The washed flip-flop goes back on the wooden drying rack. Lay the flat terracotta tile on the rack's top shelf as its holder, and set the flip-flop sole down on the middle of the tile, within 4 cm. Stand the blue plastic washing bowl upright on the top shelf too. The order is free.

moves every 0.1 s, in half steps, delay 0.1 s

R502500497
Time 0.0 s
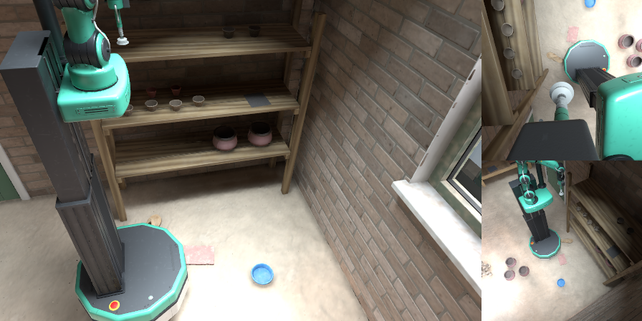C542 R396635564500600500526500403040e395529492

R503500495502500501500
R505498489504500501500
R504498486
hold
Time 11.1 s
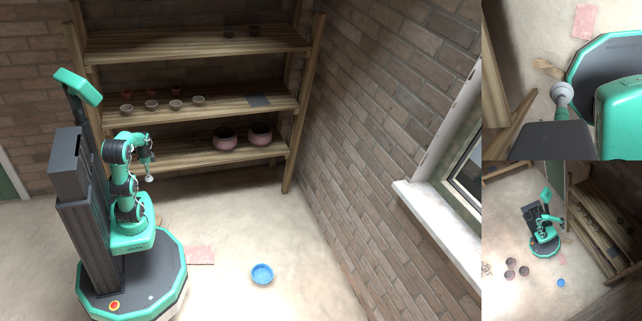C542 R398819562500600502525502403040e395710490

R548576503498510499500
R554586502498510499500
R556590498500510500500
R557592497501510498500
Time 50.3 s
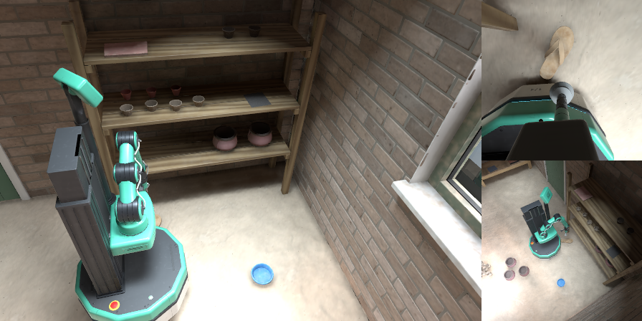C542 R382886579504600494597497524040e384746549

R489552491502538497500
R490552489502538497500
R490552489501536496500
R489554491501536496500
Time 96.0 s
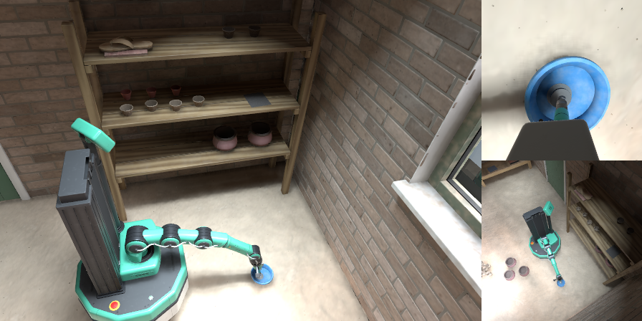C542 R556961507522597502597477513000e473852497

hold
hold
hold
hold
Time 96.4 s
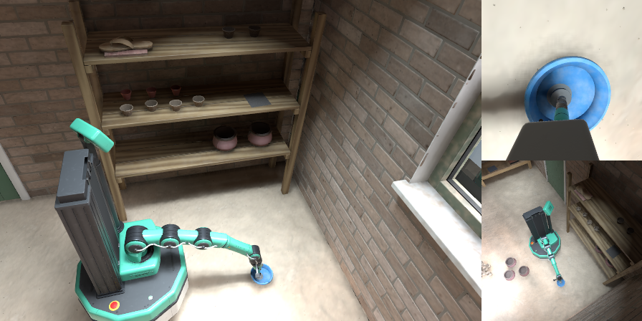C542 R555961507522598502597478513000e473854496

hold
R504506501
R504508501
hold
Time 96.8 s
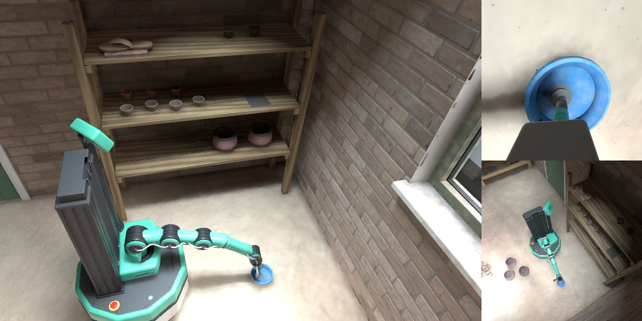C542 R556961507522597502597478513000e473854496

hold
R500492500
R499472502
R493446510501498498500
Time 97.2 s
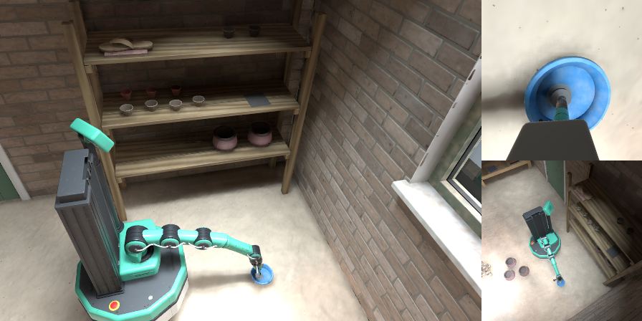C542 R555960507522598502597478513000e473854497

R479436522500492500500
R457438541500484500500
R437448560500476500500
R427458569498472499500
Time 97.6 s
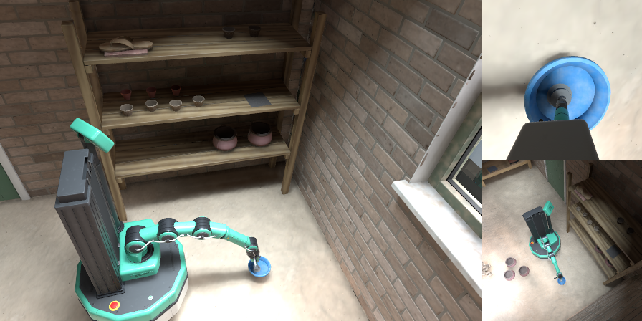C542 R549947513522597504595478521000e472836499

R424464572498470499500
R423466574500470500500
R424466572502470501500
R423466574502470501500
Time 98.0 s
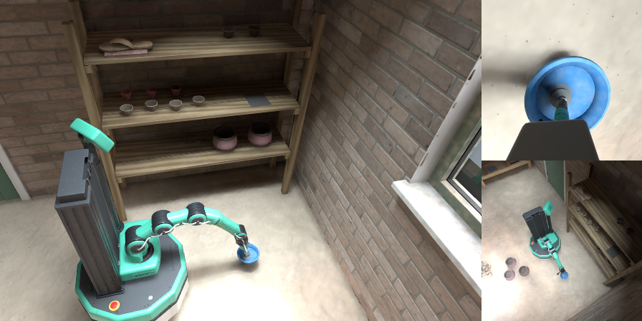C542 R532939529521597507588478541000e465818507

R423466574502472501500
R424466572500472500500
R424466572502470501500
R423464574503470499500
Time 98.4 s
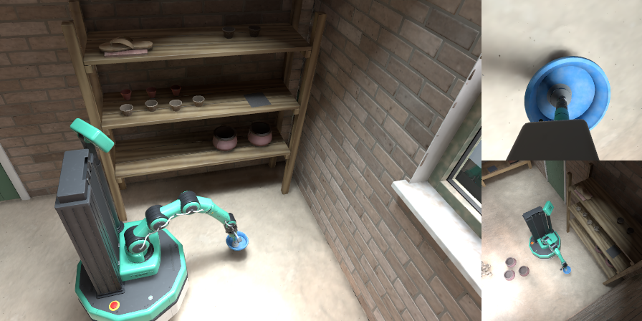C542 R515931545519598511577478560000e456807514

R420466575503470499500
R423466574502470501500
R425464575502470501500
R423464574503470502500
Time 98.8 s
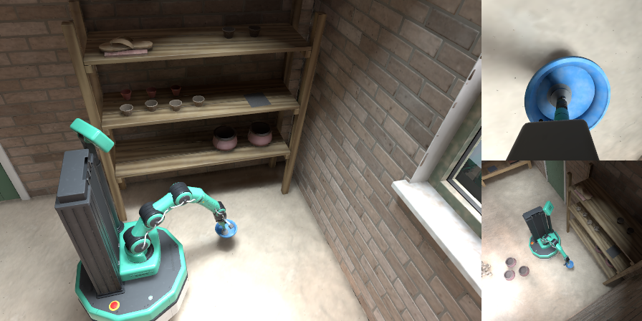C542 R499924561516598515562478575000e446799520

R422466573503470502500
R423466574503470502500
R424466572502470501500
R427466572503472499500
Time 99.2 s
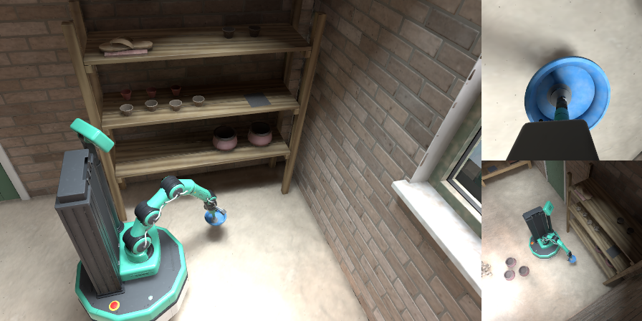C542 R482916577511598518544479587000e436793525

R432468568504474501500
R441472557503478502500
R450476548503480502500
R462484537503484502500
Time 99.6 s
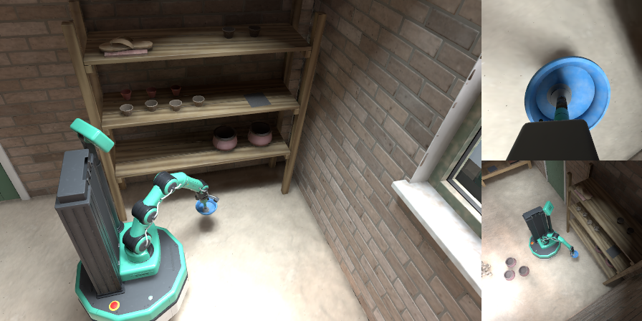C542 R468909590507598520528479594000e428790529

R473488528502490501500
R486494515503494499500
R496498507
hold
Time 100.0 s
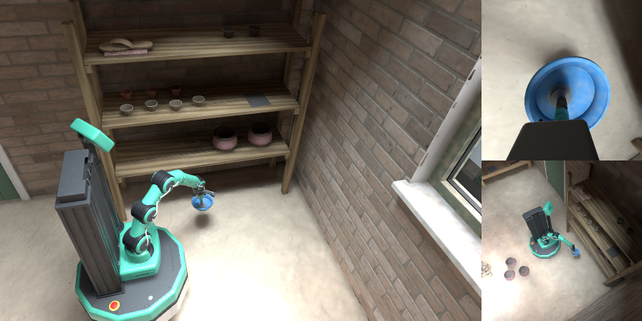C542 R462907595506598521521478595000e425789530

hold
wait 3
R500498500
hold
hold
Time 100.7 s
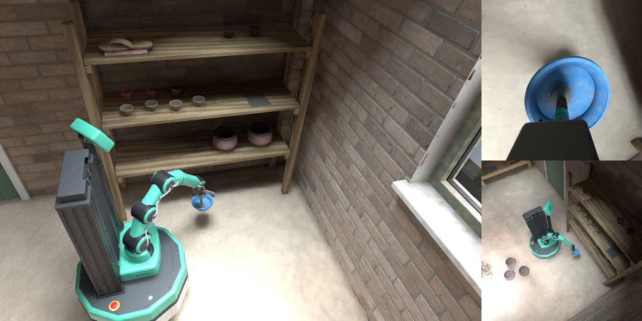C542 R462907595506598521521478595000e425789530

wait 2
R500494500e499492497
R500486500e499484497
R502478501e501476498
R502474501e500472500
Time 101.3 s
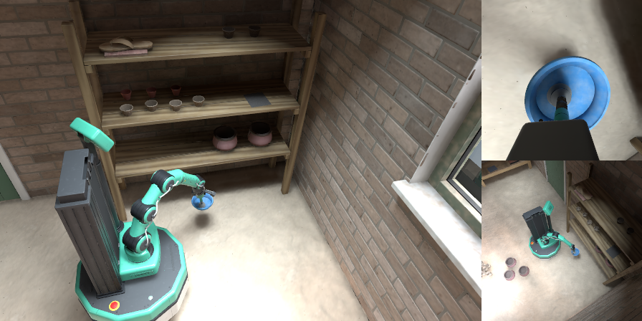C542 R462905595506598521521478595000e424788530

R502468501e500464500
R500460500e499458497
R500454500e498454496
R500448500e497452493
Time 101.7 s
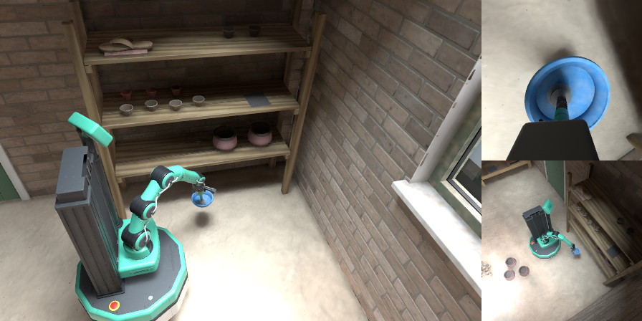C542 R463898595506598521521478595000e425780530

R500450500e498454496
R500458500e499456497
R502458501e498456499
R502458501e499458497
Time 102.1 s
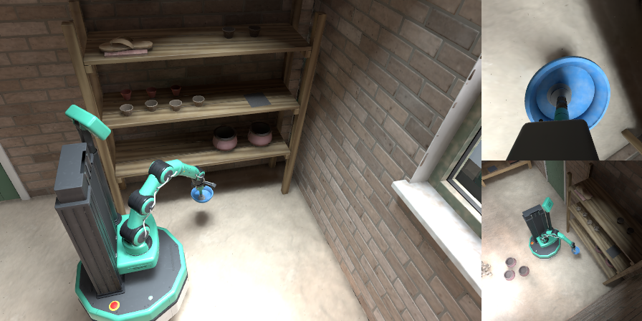C542 R462887595506598521521478595000e424771529

R501460503e499460497
R500464500e500460500
R500462500e500458500
R500458500e499456497
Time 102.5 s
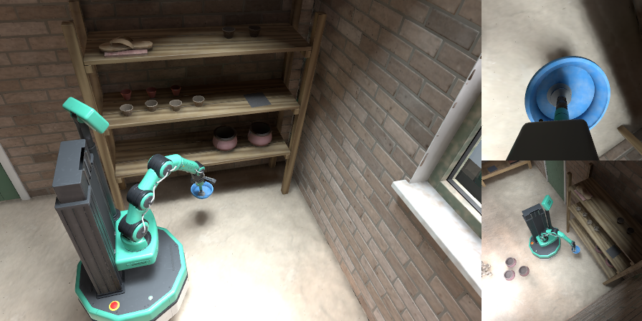C542 R462879595506598521521478595000e424762529

R502458501e499458497
R502462501e499460497
R502462501e499460497
R500462500e499460497
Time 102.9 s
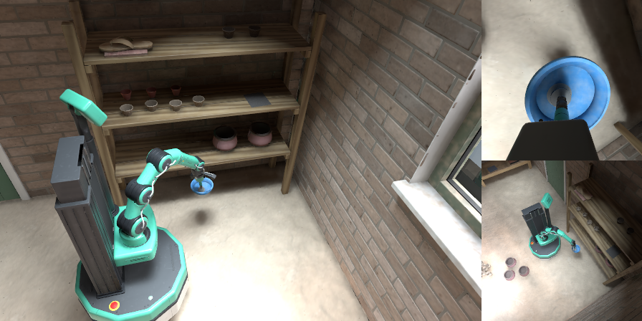C542 R463870595506598521521478595000e424753529

R500464500e500460500
R500462500e500458500
R502460501e500456500
R502456501e499456497
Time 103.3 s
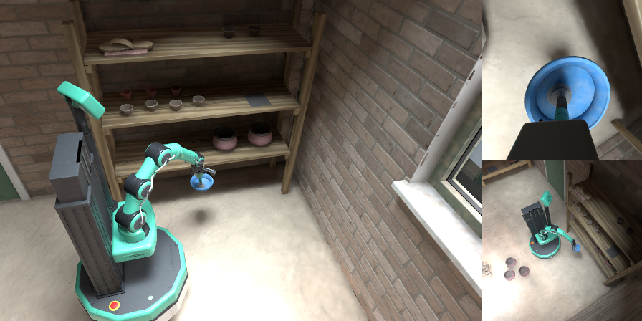C542 R462862595506598521521478595000e424745529

R502458501e499456497
R500460500e498458499
R500462500e498458499
R499460502e499458497
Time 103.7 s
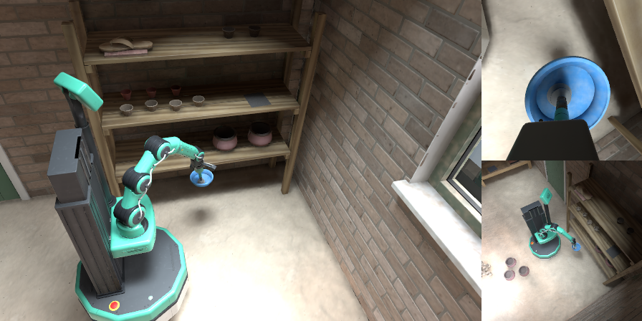C542 R463852595506598521521478595000e424736529

R501460503e498458499
R502458501e499456497
R502458501e499456497
R500458500e499456497
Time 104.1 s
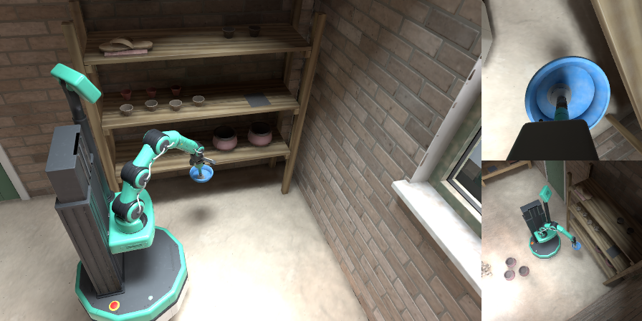C542 R462844595506598521521478595000e424727530

R500460500e499458497
R502462501e499460497
R502464501e499460497
R502462501e499460497
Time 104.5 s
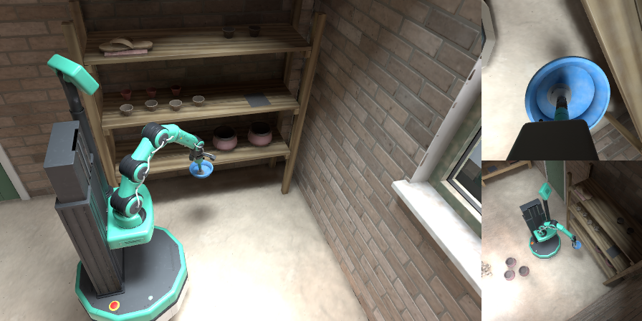C542 R462835595506598521521478595000e424718529

R500464500e499460497
R500464500e499460497
R502464501e499460497
R502462501e499460497
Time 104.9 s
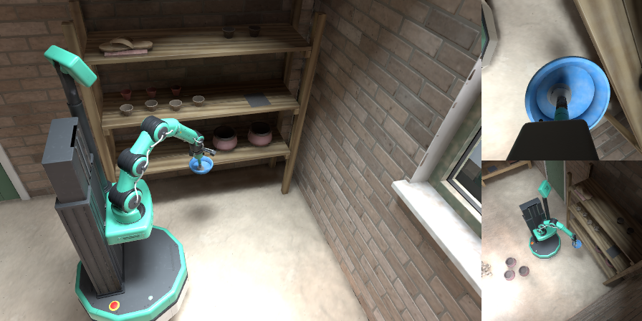C542 R462827595506598521521478595000e424710529

R502464501e499460497
R500468500e500462500
R500476500e503468502
R500484500e502478501
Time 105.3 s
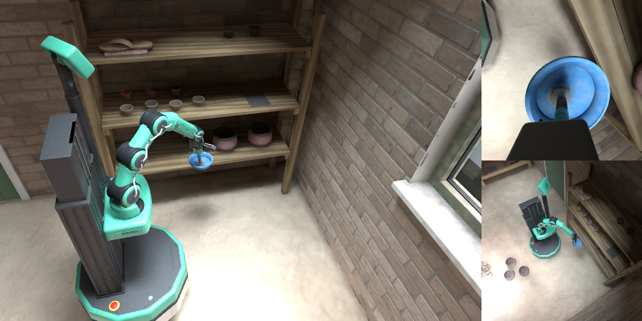C542 R462819595506598521521478595000e424702530

R502492501e500488500
hold
hold
hold
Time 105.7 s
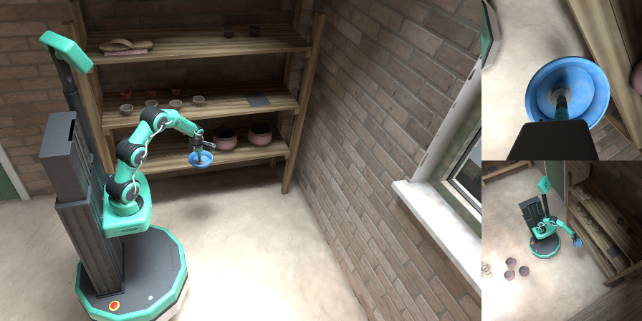C542 R462817595506598521521478595000e425699530

hold
R502492501e498492496
R502486501e499484497
R502478501e499476497
R500472500e498468499
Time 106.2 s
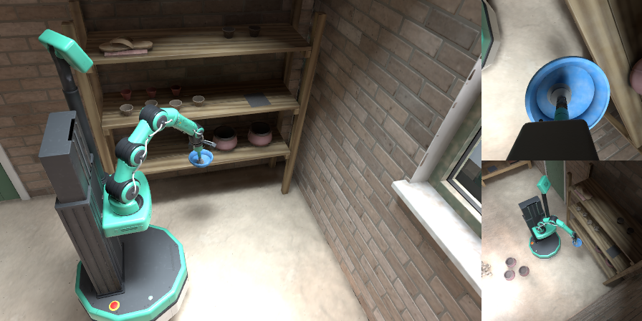C542 R462815595506598521521478595000e425698530

R500464500e499462497
R502458501e498458496
R502454501e496456495
R502454501e496456495
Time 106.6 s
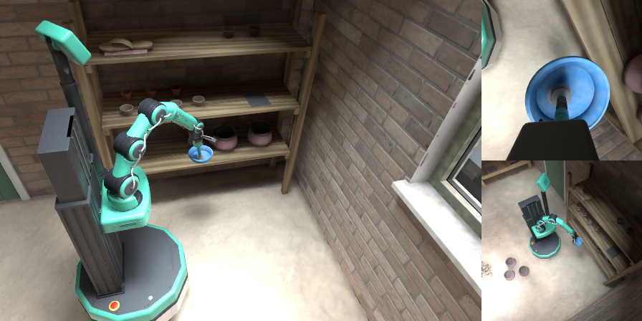C542 R462806595506598521521478595000e425690530

R500458500e498458496
R502462501e499460497
R502462501e499460497
R502462501e499460497
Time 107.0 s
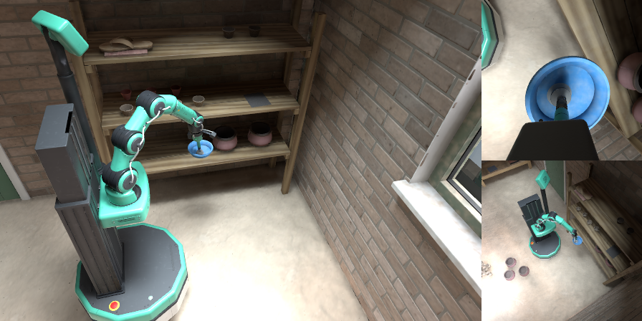C542 R462797595506598521521478595000e424681529

R502462501e499460497
R502464501e498460499
R502464501e498460499
R502464501e498460499
